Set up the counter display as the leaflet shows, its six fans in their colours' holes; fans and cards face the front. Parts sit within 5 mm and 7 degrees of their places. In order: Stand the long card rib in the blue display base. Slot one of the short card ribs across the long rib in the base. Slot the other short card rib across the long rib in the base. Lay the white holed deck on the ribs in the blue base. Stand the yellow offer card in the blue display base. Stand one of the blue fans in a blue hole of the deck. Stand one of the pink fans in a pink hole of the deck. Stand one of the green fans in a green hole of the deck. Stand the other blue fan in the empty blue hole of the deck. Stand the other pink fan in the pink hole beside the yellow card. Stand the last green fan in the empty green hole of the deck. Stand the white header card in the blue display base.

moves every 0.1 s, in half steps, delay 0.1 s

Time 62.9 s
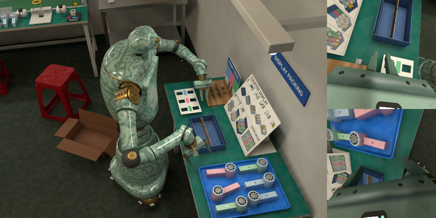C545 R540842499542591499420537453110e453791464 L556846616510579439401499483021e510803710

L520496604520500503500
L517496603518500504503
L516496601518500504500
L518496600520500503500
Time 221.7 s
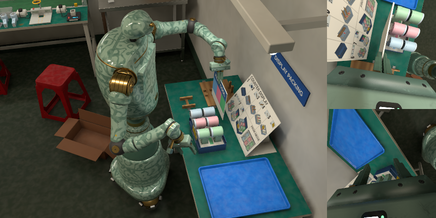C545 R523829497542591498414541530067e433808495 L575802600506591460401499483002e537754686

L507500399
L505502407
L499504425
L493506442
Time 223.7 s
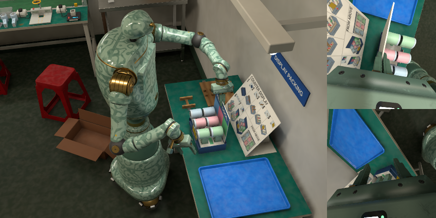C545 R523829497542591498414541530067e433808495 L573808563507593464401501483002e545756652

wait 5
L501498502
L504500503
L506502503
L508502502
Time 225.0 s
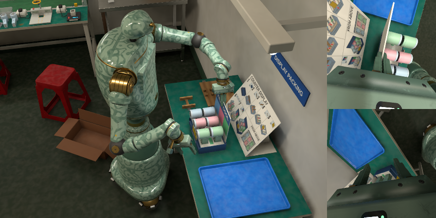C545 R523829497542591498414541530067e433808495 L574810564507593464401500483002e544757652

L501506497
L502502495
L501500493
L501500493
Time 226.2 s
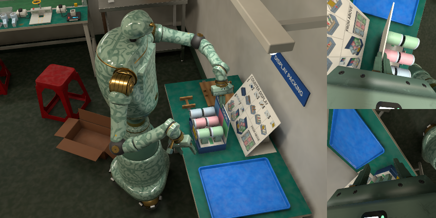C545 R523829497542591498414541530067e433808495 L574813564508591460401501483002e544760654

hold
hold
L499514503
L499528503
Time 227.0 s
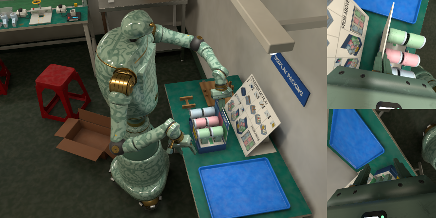C545 R523829497542591498414541530067e433808495 L574821564508591460401501483002e543764654

L501516502
hold
L500502500
hold
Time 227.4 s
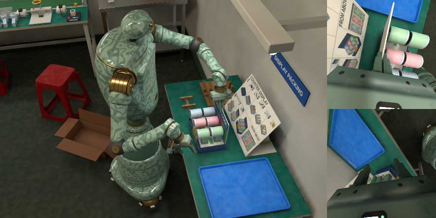C545 R523829497542591498414541530067e433808495 L574824565508591460401501483002e542766654

L500502500500500500512
hold
hold
hold
hold
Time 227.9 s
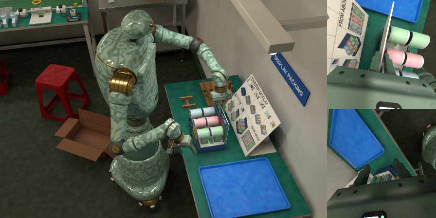C545 R523829497542591498414541530067e433808495 L574825565508591459401501483014e542766654

hold
L497478504
L496454505
L495438507
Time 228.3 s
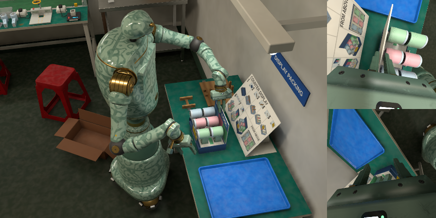C545 R523829497542591498414541530067e433808495 L574821565508591460401501483014e542765654

L491432512
L474440524
L452456534
L434470542
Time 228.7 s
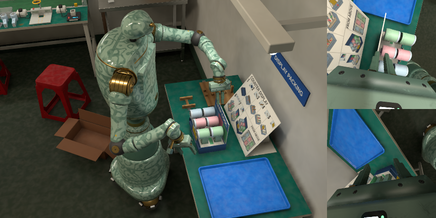C545 R523829497542591498414541530067e433808495 L569808569508591459401501483014e544758659

L425480547
L429486545
L436490541
L449494531
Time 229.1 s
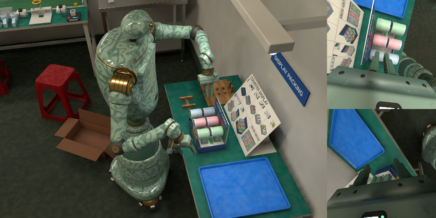C545 R523829497542591498414541530067e433808495 L554803579509591459402502483014e542756672

L462494522
L481498511
L495500503
hold
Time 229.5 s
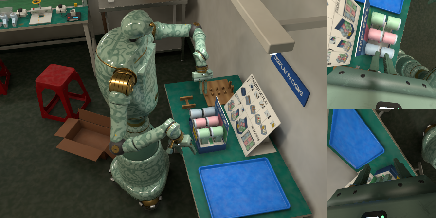C545 R523829497542591498414541530067e433808495 L548802583508591459402501483014e541756677

hold
hold
L498498501500500500540
L500498500500500500540
L500500500500500500540
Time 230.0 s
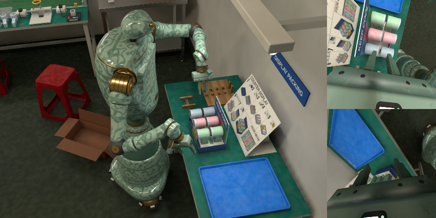C545 R523829497542591498414541530067e433808495 L548802583508591460401501483044e541756677

L500500500500500500536
hold
hold
hold
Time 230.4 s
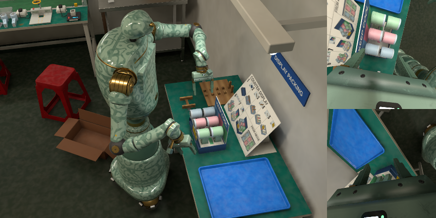C545 R523829497542591498414541530067e433808495 L548803582508591460401501483090e541756677

hold
hold
hold
hold
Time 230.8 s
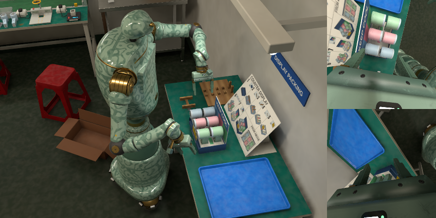C545 R523829497542591498414541530067e433808495 L548803582508591460401501483090e541756677

hold
hold
hold
hold
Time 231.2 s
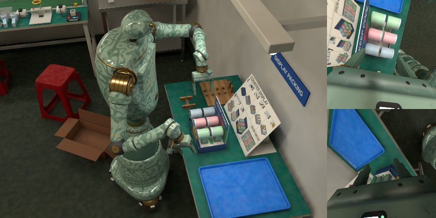C545 R523829497542591498414541530067e433808495 L548803582508591460401501483090e541756677

done
